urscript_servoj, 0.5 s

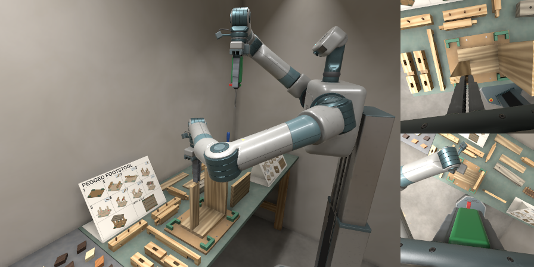R joints 126 3 -80 88 126 -100 93, 439 100 726, 0 1 -100, -2 -100 -1, 42. L joints 71 38 -78 105 75 -94 45, 587 187 291, 0 0 -100, -34 -94 0, 6. Torso joints 930. Base. Camera 305 1106 823, 27 -91 -31, -96 -28 1
servoj([2.2030, 0.0576, -1.3999, 1.5377, 2.1987, -1.7530, 1.6199]) # right
rq_move(172) # right
servoj([1.2381, 0.6601, -1.3538, 1.8359, 1.3128, -1.6461, 0.7852]) # left
rq_move(243) # left
set_torso([0.930])
set_base([0.000, 0.000, 0.0000])

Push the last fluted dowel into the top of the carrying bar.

servoj([2.2051, 0.0570, -1.3986, 1.5370, 2.2003, -1.7541, 1.6208]) # right
rq_move(192) # right
servoj([1.2508, 0.6612, -1.3451, 1.8444, 1.3283, -1.6602, 0.7912]) # left
rq_move(213) # left
set_base([0.000, 0.000, 0.0003])
